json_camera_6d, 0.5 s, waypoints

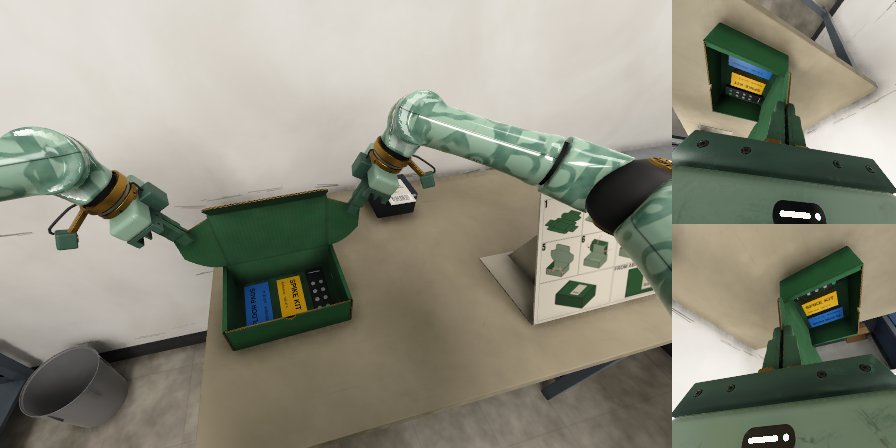R 35 -36 576, -44 62 65, 0 72 -69, 2. L -279 24 513, 35 48 80, -49 -63 59, 2. Base. Camera 570, 0 -73 -68
{"right": {"position": [0.035, -0.036, 0.576], "rotation": [0.899, 0.302, 0.317, 0.001, 0.723, -0.691], "gripper": 0.002}, "left": {"position": [-0.279, 0.024, 0.513], "rotation": [-0.794, 0.608, -0.012, -0.494, -0.634, 0.594], "gripper": 0.002}, "base": [0.000, 0.000, 0.000]}

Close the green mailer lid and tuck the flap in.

{"right": {"position": [0.023, -0.012, 0.552], "rotation": [0.699, 0.709, -0.091, -0.631, 0.551, -0.546], "gripper": 0.000}, "left": {"position": [-0.251, 0.040, 0.497], "rotation": [-0.334, 0.899, -0.283, -0.932, -0.272, 0.238], "gripper": 0.000}, "base": [0.000, 0.000, 0.000]}
